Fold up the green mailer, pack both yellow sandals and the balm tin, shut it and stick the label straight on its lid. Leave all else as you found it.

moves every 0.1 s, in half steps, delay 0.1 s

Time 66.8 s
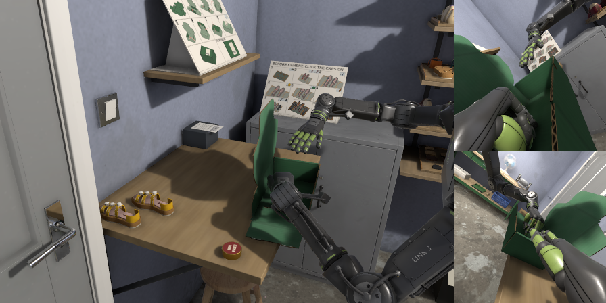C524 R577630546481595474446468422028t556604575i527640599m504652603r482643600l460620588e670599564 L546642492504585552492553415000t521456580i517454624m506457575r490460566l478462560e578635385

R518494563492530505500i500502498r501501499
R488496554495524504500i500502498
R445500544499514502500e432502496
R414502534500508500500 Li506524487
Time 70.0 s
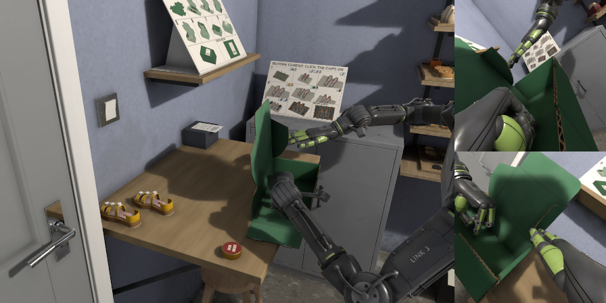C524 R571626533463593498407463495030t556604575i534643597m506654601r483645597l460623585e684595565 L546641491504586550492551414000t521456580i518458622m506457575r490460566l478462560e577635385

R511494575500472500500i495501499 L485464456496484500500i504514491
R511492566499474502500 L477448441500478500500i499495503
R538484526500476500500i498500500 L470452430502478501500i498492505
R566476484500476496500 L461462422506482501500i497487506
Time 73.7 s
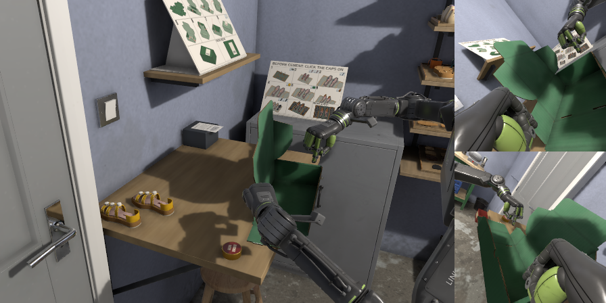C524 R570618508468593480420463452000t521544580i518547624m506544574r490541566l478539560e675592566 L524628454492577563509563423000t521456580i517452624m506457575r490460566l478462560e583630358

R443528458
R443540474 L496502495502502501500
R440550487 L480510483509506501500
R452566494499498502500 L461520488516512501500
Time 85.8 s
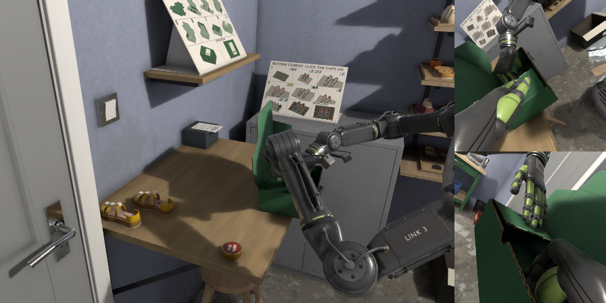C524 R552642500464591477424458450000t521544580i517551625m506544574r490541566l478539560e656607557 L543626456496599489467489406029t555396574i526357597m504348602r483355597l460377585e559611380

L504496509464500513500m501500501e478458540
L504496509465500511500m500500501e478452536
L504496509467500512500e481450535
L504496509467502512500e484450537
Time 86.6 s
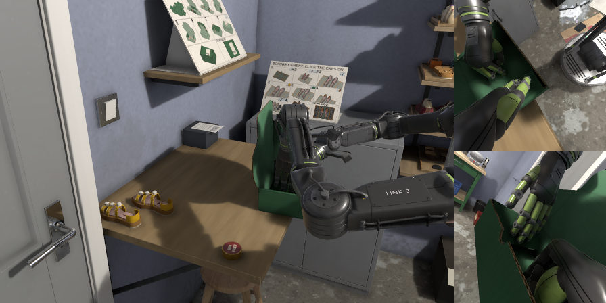C524 R552642500464591477424458450000t521544580i517551625m506544574r490541566l478539560e656607557 L544622458480579442474439425030t555396574i526357597m505346602r483355597l460377585e551591399

L504498509465500511500e503458549
L502500508467502512500m500504504e506460548
L501502503464502513500m500505505e509466543
L499504494467500512500e509468536
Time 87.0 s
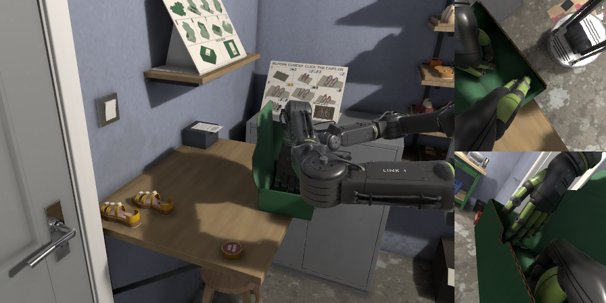C524 R552642500464591477424458450000t521544580i517551625m506544574r490541566l478539560e656607557 L544620459473560424480420444029t555396574i526357597m504347603r483355597l460377585e552581411

R504542505 L496504488479500508500m500501500e503472511
R505542508 L493504484m500502502e496478491
R505542510 L492506479e494492482
R504542512i499505500 L490506478m500503504e495492481
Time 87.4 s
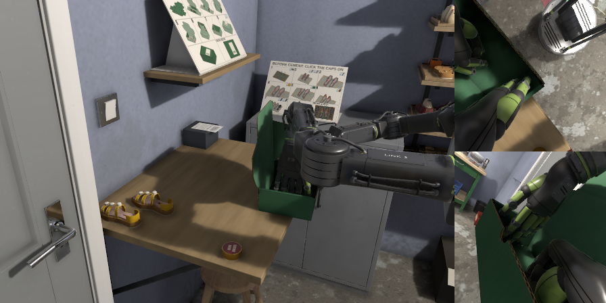C524 R552643500465590476424457450000t521544580i516553626m506544574r490541566l478539560e656607557 L544619458470547417485412455032t555396574i526355595m504344598r483354596l460377585e553574415

R503540514 L493504481i501503503r500502502e497490486
R505540515i499503500 L494502482m501507509r500503503e497490489
R505540515 L494500480i501504505m501509511r500505505e497488489
R505540515i500498499 L494498480i501506508r500504505e498486492
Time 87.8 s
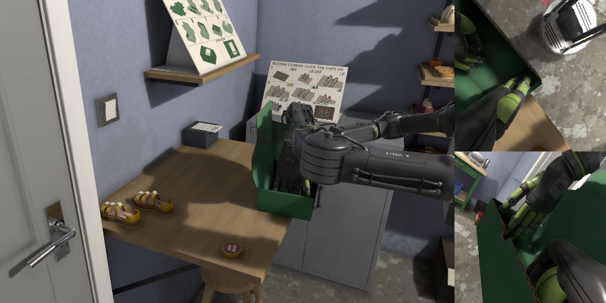C524 R552643501465591476424458450000t521544580i516557627m506544574r490541566l478539560e656607558 L543619456470549418484413454034t555396574i526353592m504341595r482351593l460377585e552571413

R506540518i500496499 L492496479e498488492
Ri500494498 L493494477i502508510m502511514e497490489
Ri499495498 L494496480m502510512r500506507e498486487
Ri500493498 L495498481t503501500i502509510m502512514r500507508e499486490
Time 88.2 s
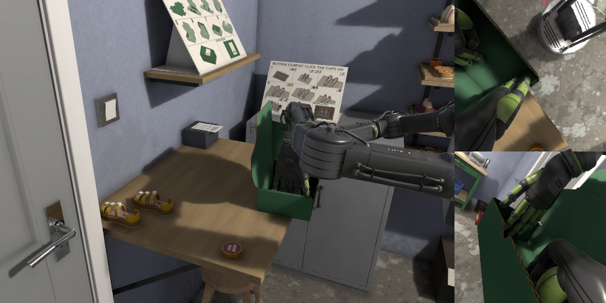C524 R552643501465591477424458450000t521544580i516559627m506544574r490541566l478539560e657607558 L542618454470548418484412454034t555396574i526353592m504342596r482352593l460376584e552568411

Ri500492498 Lt503501501i501509510m502513514r500508508
Ri500491497 Lt503502502r501507508l500502502
R507538516i500490497 Lt501502503i501508508m501511511r501506507
Ri501489497 Lm501510509r501507507
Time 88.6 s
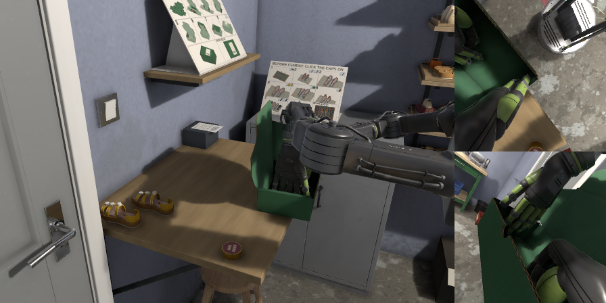C524 R552643501465591476424458450000t521544580i516559627m506544574r490541566l478539560e657607558 L542618453471548417485412454029t555395573i527356596m505346601r482355597l460376584e552565411

Ri501488497 Lt501502503r501506506
Ri501487496 Lt500501503i500507508m501510509r501506506l499501502
Ri502486496 Lr501506507
R505538515i502485495 L497502486t501502503m501510510
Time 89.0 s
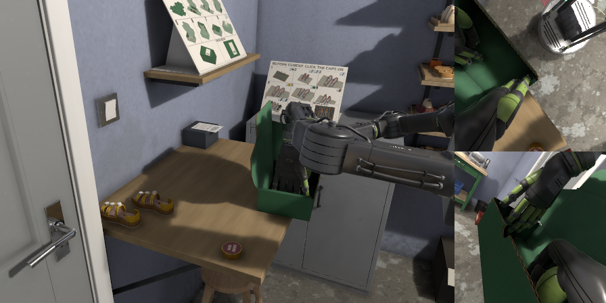C524 R552643501465591477425458450000t521544580i515559627m506544574r490541566l478539560e657607558 L542618453471548417485413454029t555395574i527357597m505347602r482356597l460377585e552565411

Ri502484495 L497506489m501509509r501506506l500503503e501498503
R507538511i502484495 L500510493t502502502i500506506l500501501e502492504
R505540510i502484495 L500512496t502502502m501509509r501505505e502500508
R506540509i503483494 L501514498i500505505e503502511
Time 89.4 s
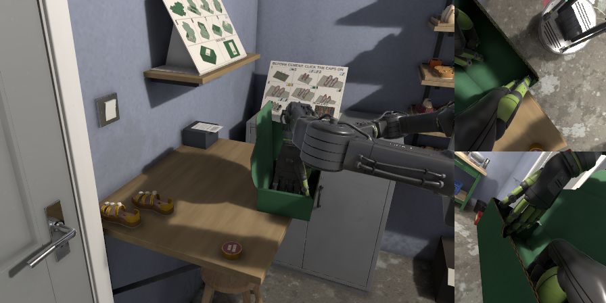C524 R552643501464590477425457450000t521544580i516557627m506544574r490541566l478539560e657607558 L542618454471549418485413454028t555396575i527358599m505349604r482357600l460379587e553563411

R507540507i502486495 L503516502i500504504m500507507l500499498e504502517
R509540505i502485495 L503514507t501500500r501502502e506500518
R510540504i503485494 L505512510t499499498m500504504r501501501e506500520
R511542502i503485494 L508510514t499498498
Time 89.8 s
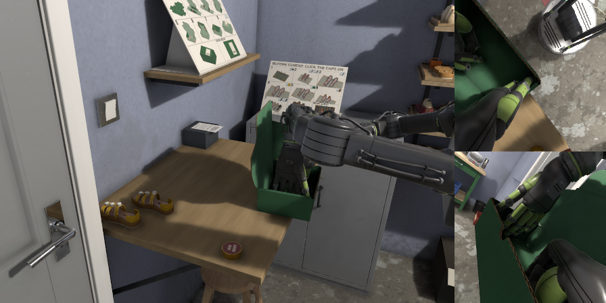C524 R551643501464590477425457451000t521544580i516553626m506544574r490541566l478539560e656607557 L543620455471548417485412455026t557398577i527361602m505352607r483360602l460378586e554562414

R509542501 L510498518t499499499m500503503r500496496
R512542500i502485494 L510462518t499499499i500495495m499497498r499495495
Ri502485494 L507424516500500500500i500494494m500494494
Ri503482492 L503424507507500497500t499500500m500493493
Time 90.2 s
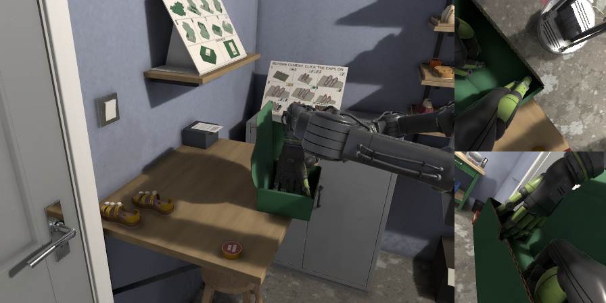C524 R551642501464590477424457451000t521544580i517552626m506544574r490541566l478539560e656607557 L544617458471546416485411457023t556396575i527362602m505355610r483357600l460377585e555560418

L500446496515498495500m500495494
Ri503481492 L499476490524498491500
Ri504480491 L500500488531498491500
L500510488534496490500
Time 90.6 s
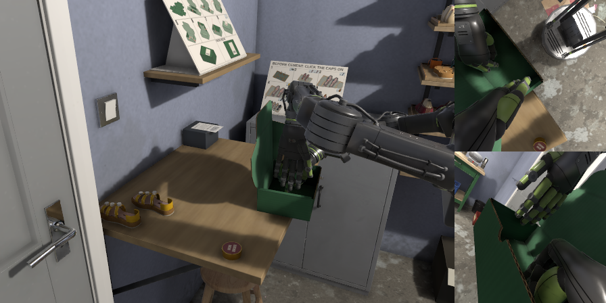C524 R551642500463590477424457451000t521544580i516551626m506544574r490541566l478539560e656607557 L544606458473556422483417447029t555396575i527357597m505347603r482355598l460377585e554555412

Ri504480491 L501512491535496489500
Ri504481492 L501512491535496489500
L500510488535496489500
L501510487533496488500
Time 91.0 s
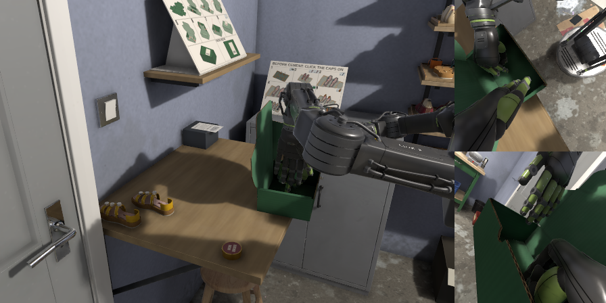C524 R550642500463590477424457451000t521544580i517551625m506544574r490541566l478539560e656607557 L544609456480576439479435427030t555396575i527357597m505347602r482355598l460377585e551558396

Ri504480491 L501512487533498488500
L500512488535498489500
L500512488535496489500
Ri504479491 L500512488535496489500
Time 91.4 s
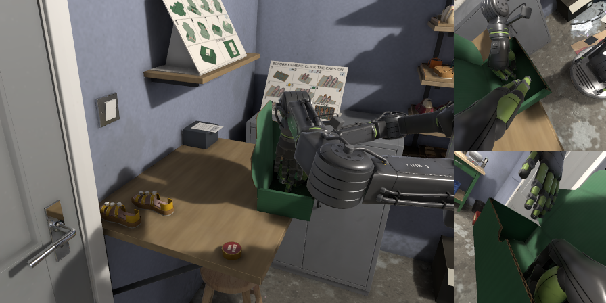C524 R550642500463590477424457451000t521544580i517550625m506544574r490541566l478539560e656607557 L544612454488591461475459412030t555396575i527357597m505347602r482355598l460377585e551565380

Ri505479490 L501514487535496489500
L500522488534498490500
L500530493534498490500e522538438
Ri505479490 L502536497534500490500
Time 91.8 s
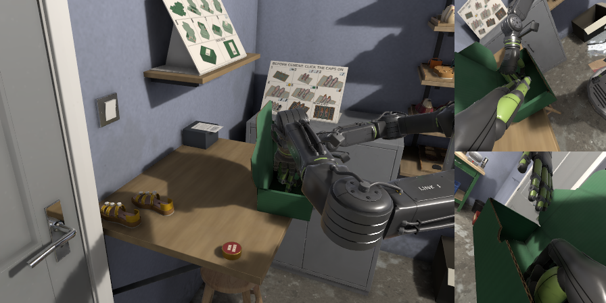C524 R550642500463590477424457451000t521544580i517549625m506544574r490541566l478539560e656607557 L544616451496599486475486404030t555396575i527357597m505347602r482355598l460377585e554573365

L501540498536500491500
Ri505478489 L503542499537500490500
L501540498532500489500
L500526500519498495500
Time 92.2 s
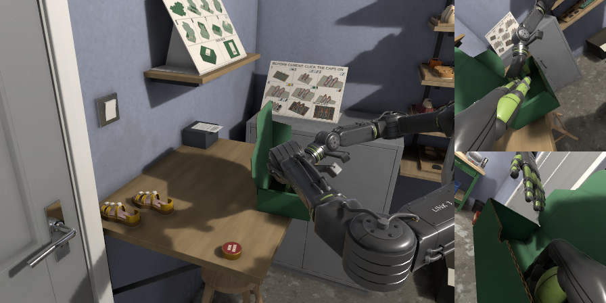C524 R550642500463590477424457451000t521544580i517550625m506544574r490541566l478539560e656607557 L544624452503599513475514404030t555396575i527357597m505347602r482355598l460377585e559581354

Ri505477489
L504500505500500500500
Ri505477488
L503504502
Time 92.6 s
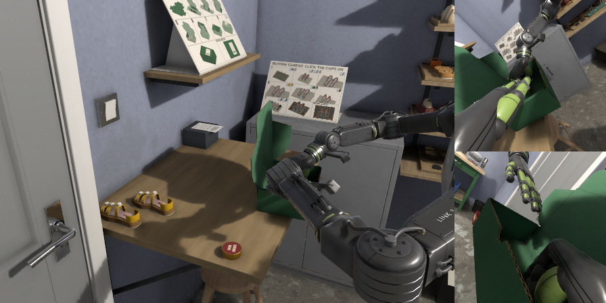C524 R550642500463590477424457451000t521544580i517549625m506544574r490541566l478539560e656607557 L544627452505597522477523405030t555396575i527357597m505347602r482355598l460377585e561585351

L498528499
L494550499
Ri506476488 L497552501
L502540501
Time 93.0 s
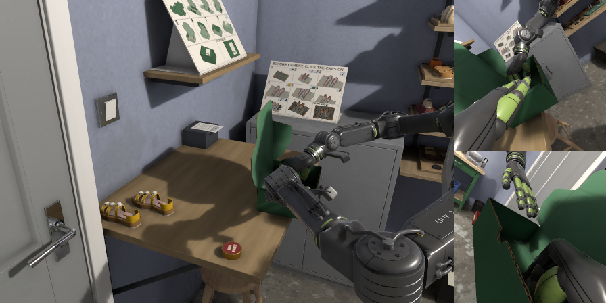C524 R550642500463590477424457451000t521544580i517549625m506544574r490541566l478539560e656607557 L543632451505597522477523405030t555396575i527357597m505347602r482355598l460377585e562587351

Ri506476487 L503534502
L503534502i500499499l501501501
L504542500i500499499l501501501
Ri506475487 L506548499494502499500l501502503e498512508
